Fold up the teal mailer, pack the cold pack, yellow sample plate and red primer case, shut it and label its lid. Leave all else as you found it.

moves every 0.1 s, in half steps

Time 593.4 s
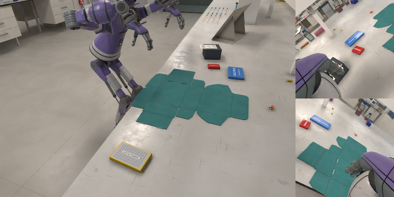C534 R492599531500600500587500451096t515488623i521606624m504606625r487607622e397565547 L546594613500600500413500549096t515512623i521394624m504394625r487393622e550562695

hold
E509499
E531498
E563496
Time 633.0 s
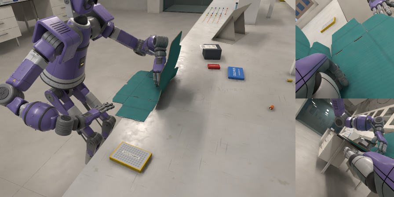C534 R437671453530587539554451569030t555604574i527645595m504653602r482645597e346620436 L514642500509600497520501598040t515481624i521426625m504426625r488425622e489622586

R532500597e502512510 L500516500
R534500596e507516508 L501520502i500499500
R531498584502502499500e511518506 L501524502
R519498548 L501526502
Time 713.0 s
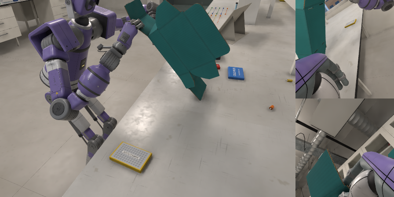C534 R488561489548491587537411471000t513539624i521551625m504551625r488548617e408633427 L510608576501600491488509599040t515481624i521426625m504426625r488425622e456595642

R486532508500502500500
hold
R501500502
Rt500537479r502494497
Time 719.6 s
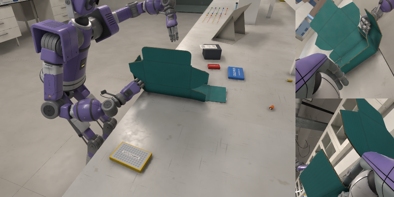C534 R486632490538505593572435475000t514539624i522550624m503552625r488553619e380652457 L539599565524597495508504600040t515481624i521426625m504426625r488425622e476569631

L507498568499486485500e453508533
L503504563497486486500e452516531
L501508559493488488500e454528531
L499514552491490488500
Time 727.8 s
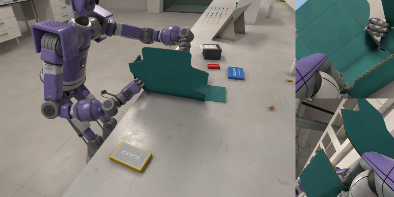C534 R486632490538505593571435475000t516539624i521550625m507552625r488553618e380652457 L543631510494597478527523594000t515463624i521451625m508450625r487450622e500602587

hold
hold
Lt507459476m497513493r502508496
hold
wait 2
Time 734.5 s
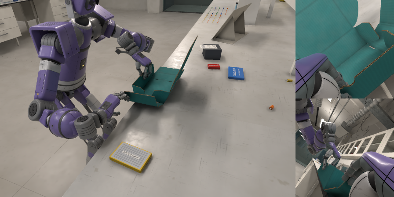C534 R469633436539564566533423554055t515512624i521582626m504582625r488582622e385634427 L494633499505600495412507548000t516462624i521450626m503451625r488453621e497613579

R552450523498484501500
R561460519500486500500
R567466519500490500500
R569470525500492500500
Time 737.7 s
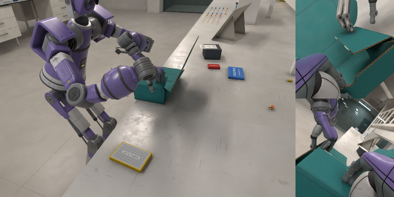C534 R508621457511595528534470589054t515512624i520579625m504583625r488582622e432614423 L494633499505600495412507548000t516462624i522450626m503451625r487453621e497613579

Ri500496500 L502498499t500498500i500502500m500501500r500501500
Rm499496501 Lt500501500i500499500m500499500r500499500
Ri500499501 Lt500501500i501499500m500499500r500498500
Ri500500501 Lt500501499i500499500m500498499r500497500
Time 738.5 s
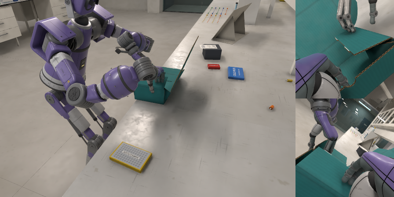C534 R508621457511596528535470589054t515512624i521579625m504583625r488582622e432613423 L494632499505600495412507548022t516473624i521434626m503438625r487441621e497613579

Ri501503500 Lt500517500i500483500m500481501r500482501
Lt499518501i500485500m500481501r500481500
Ri500503501m499494501 Lt499516500i500486500m501484500r500479499
Ri500503501 Lt500509500r500486500
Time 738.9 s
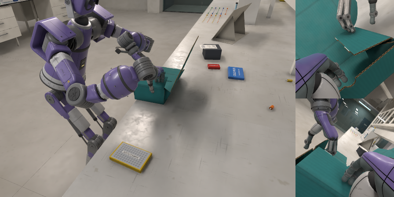C534 R508621457511596528535470589055t515512624i521580626m504583626r488582622e432614423 L494632499505600495412507548062t515493625i521416626m504416625r487417622e497613579

Ri500503500 Lt500503500r500492500
Ri500504500 Lm500498500
Rm499493500 Lt500499500r500499500
Ri500501500 L502500499
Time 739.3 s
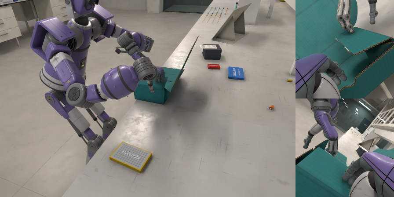C534 R508621457511596528534470589056t515512624i521583626m504583625r488582622e432614423 L494632499505600495412507548066t515494625i521413625m504413625r487413622e497613579

Ri500499500
L502498499
hold
Ri500499500m500493500 L500494500
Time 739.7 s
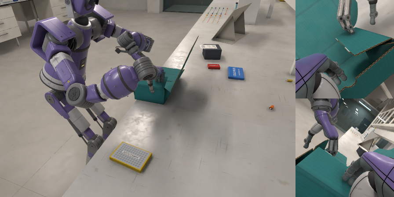C534 R508621457511595528534470589056t515512624i521583626m504583625r488582622e432614423 L494632500505600495412507548066t515494625i521413625m504413625r487413622e497612579

Ri500498500 L500482500e514474497
L500470500e522454496
L500462500e521446494
Ri500498499 L497460499500504500500e518446497
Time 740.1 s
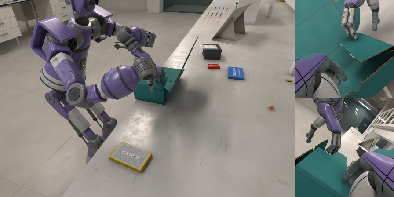C534 R508621457511596528535470589055t515512624i521583626m504582625r488582622e432614423 L493625500505600495413507548066t515494625i521413625m504413625r487413622e500605578

L494462496498514494500e517444511
L494466496497524493500e510454522
L495466493498530494500e505468524
L494470490499532496500e502480521
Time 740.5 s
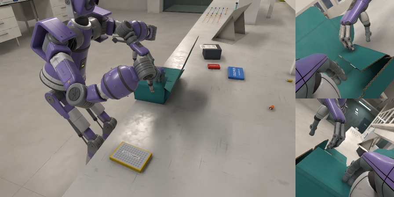C534 R508621457511596527535470589054t515512624i521581625m504582625r488582622e432614423 L492617499509599492423512563066t515494625i521413625m504413625r487413622e503595582

Ri500501501 L491476482496534495500
L487482473493536494500
L484490463489534494500e496520501
L480496454482534492500
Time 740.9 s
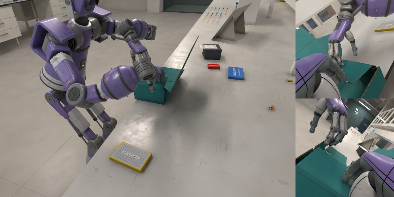C534 R508621457511596528535470589055t515512624i521581625m504582625r488582622e432614423 L488614492511598484442520579066t515494625i521413625m504413625r487413622e503595583

L476502449479532489500
Ri499501500 L475506447478530487500
L476512449480528486500
L481518456483524489500
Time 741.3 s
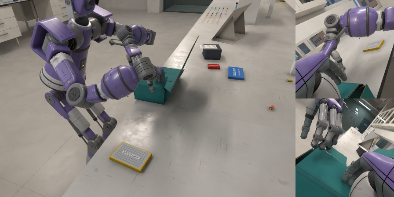C534 R508621457511596528535470589055t515512624i521582625m504582625r488582622e432614423 L483615481515593467464536586066t515494625i521413625m504413625r487413622e501602582

L486526465
L490534469
L493536475
L495532482
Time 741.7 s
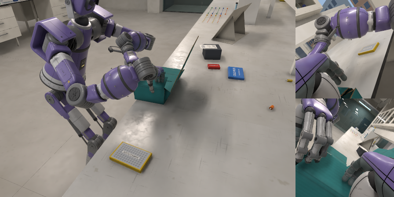C534 R508621457511596527535470589055t515512624i521582625m504582625r488582622e432614423 L480622475514592464467539586066t515494625i521413625m504413625r487413622e499609578

L499516492
Ri500501501 L501506497
hold
hold
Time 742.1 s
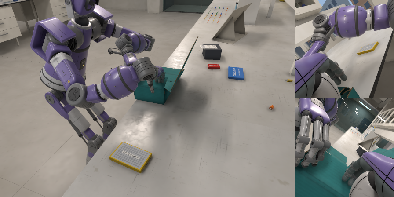C534 R508621456511596527535470589054t515512624i521583626m504580625r488582622e432614423 L480623474514592464466539586066t515494625i521413625m504413625r487413622e498610577

Rm500496500
hold
Rm500497500 L504500499
Ri500499499
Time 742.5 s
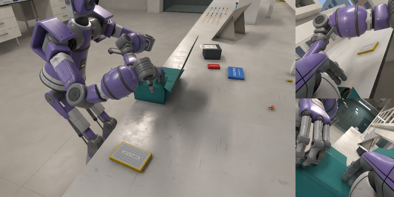C534 R508621456511596527535471589055t515512624i521583626m504580625r488582622e432614423 L480623474514592464466539586066t515494625i521413625m504413625r487413622e498610577

Rm500498500
L502502499
Rm500499501
Ri499498500 L504502499
L509502496
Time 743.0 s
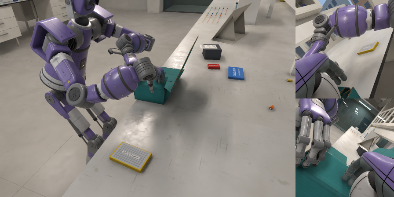C534 R508622457511596527535471589055t515512624i521583625m504580625r488582622e432614423 L481623474514592464466539586066t515494625i521413625m504413625r487413622e498610577

Rm500500501 L517502494
Ri500497501m500500502 L521502492
Rm500501502 L521504494
L521504494e502490506
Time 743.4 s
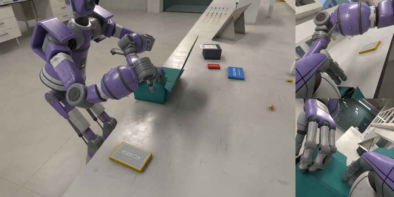C534 R508622456511596527535471589055t515512624i521583626m504580625r488582622e432614423 L484624473514592464466539586066t515494625i521413625m504413625r487413622e499610578

L521504492
Ri500496500m500501501 L519506493
Rm500502501 L515508494
Ri500496499 L514512497
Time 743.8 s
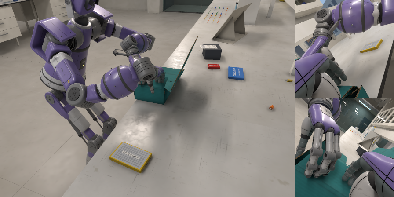C534 R508622456511596527535471589055t515512624i521583626m504581625r488582622e432614423 L487624471514592464466539586069t518496624i521413625m504413625r487413622e499609578

L508516499
Ri500495499m500502501 L506514498t495496500
Ri500497500m500502501 Lt495497500i500501500
Lt497493500i500503500m500502500
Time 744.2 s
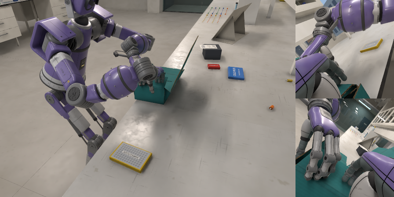C534 R508622456511596527535471589054t515512624i521580625m504581625r488582622e432614423 L488626471515592463467539586069t518497624i521413625m504412625r487411622e498610579

Lt498491500i500505500m500503500
Ri500498500m500503502 L506508500
Lr500501500
Ri500499500 Lt498493500
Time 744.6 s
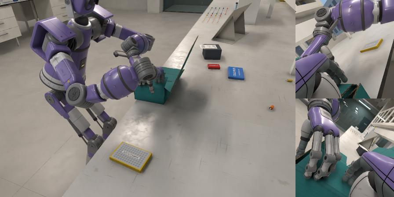C534 R508622456511596527535471589054t515512624i521581625m504581625r488582622e432614423 L488626471515592463467540586066t518495624i521418625m504411625r487411622e498610579

Lt497495500i500499500m500502500
R501508497t500504500i500495500m500497501r500496500 Lt497497500i500498500r500501500
R496492491t500510500i500490500m500491500r500490500 Lt497498500m500501500
R491476478501502502500t500512500i500488500m500488500r500488500 Lt498498500i500498500
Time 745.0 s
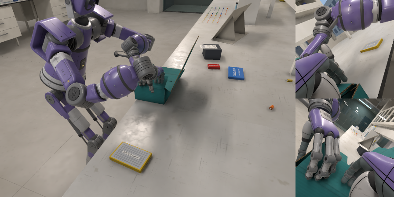C534 R507620455510596526535472589043t515517624i521574625m504576626r488576622e432613422 L488626471515592463467540586067t517495624i521416625m505410625r488409621e498610579

R483468462509508495500t500511500i500489500m500487499r500488500 Lt498498500r500501500
R474472448517514489500t500510500i500489500m500488500r500488500 Lr500501501
R466480438523518487500t500510500i500496500m500493500r500494500 Lt499499500i500499500
R464484435525520488500t500503500i500495500m500495500r500494500
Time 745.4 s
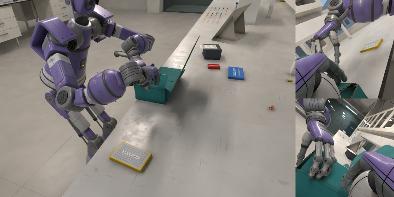C534 R501614444521591537542458580018t515530625i521563625m504564625r488563622e423614418 L488626471515592463467540586068t516495624i521415625m505410625r488407621e498610579

R467488438525520488500t500504500i500497500m500497500 Lr499500500
R473488435527520486500i500499500m500499500 Lt500498500
R494488440523516487500t501511497i500495498m500496499 Lt500496500i500501500m499504500
R523490442520512490500t500502500i500499500m500499500 Lr500502500
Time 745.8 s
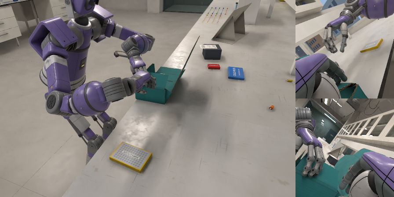C534 R498611431535580549547440565009t515536623i521559624m504560625r488561622e412618416 L488626471515592463467540586067t516494624i521415625m504409625r487406621e498610579

R562494450514506492500t501508498i500496499m500497499 L503506501501500502500t500498500r500501500
R587496458509500495500t499496501i500503501m500501500 Lm500503500
R587498469505498496500i500501501 Lt499500500i500499500
R579498472505498496500i500502501
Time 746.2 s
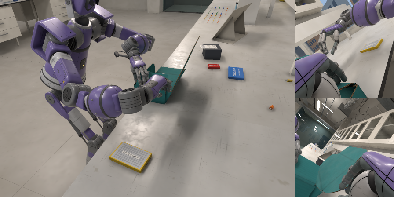C534 R515610423538574555544433560011t515534624i521561625m504561625r488561622e429610419 L488626471515592463467540586067t516494624i521415625m504409625r488406621e498610579

R576496481502502495500
R581494494500510494500
R570496520 Lt499500500
R552498553500496500500
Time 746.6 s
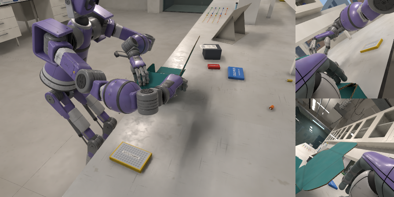C534 R530609424542572555544431557012t515533624i521560625m504561625r488561622e443597424 L488626471515592463467540586068t516495624i521415625m504409625r488406621e498610579

R535498574501490502500
R532498582
R516498571e488552509 Lm500502500
R495494549
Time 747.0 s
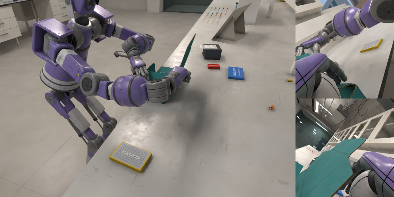C534 R534608440539573556542431559012t515533624i521560625m504561625r488561622e446603429 L488626471514592463467540586068t516495624i521415625m504410625r488405621e498610579

R478494532
R471494520
R469496514502498499500
R468496512
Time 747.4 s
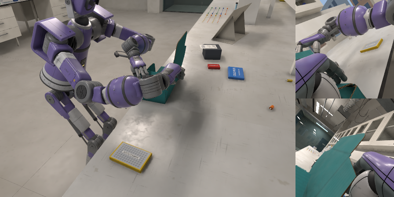C534 R528607444539572557542431559012t515533624i521560625m504561625r488561622e439611427 L488626471514592463467540586068t516495624i521415625m504410625r488405621e498610579

R467496515
R469494514
R468494512
R468494512
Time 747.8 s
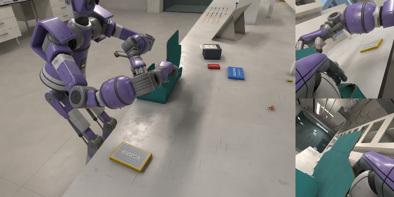C534 R521606447539572557542431559013t515533624i521560625m504561625r488561622e433616426 L488626471514592463467540586068t516495624i521415625m504410625r488405621e498610579

R469494514
R469494514t501500500
R469494514
R466494513
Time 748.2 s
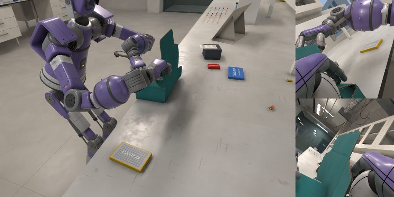C534 R515604450539572557542431559013t515533624i521561626m504561625r488561622e427620424 L488626471514592463467540586068t516496624i521415625m505411625r488405621e498610579

R473496513t501500501e472508489 Lt500499500r499502501
Lt499498500
hold
hold
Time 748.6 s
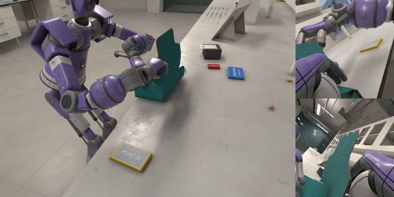C534 R512604451539572557542431558013t515533625i521561626m504561625r488561622e424621423 L488626471514592463467540586068t516497624i521415625m504412625r488405621e498610579

Ri501499500 Lr499501500
R502502499
R509502496i501498500
R515502494i501498499
R517500494t500500499i500498499
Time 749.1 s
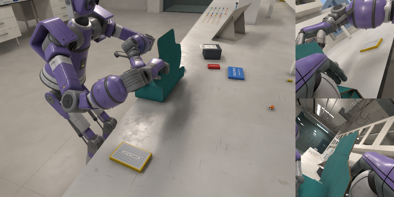C534 R514604450539572557542431559012t515533625i522560626m504561625r488561622e425620423 L488627471514592463467539586068t516496624i521415625m504412625r488405621e498610579

R513500495 L501500502t499499500
R509500496 L502498506500504500500
R505500496i500501500 L504496511500506500500
L508496514500508500500
